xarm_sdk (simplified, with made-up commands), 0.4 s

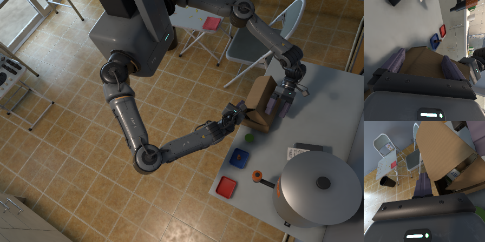R 462 -26 144, 6 87 -48, 94 -22 -28, 0. L 621 -10 112, -13 -82 -55, -58 -39 72, 94. Base. Camera 659 -587 1217, -36 31 -88, 89 41 -22
right.set_servo_cartesian([462.4, -25.8, 144.0, -150.3, -56.2, 51.6])
right.set_gripper_position(0)
left.set_servo_cartesian([621.4, -10.3, 112.1, 127.6, -25.4, -27.1])
left.set_gripper_position(849)
base.move(0.0, 0.0, 0.0)

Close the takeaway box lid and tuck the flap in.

right.set_servo_cartesian([493.0, -24.9, 120.9, -162.2, -60.5, 61.8])
left.set_servo_cartesian([618.8, -10.8, 109.9, 128.0, -25.4, -27.7])
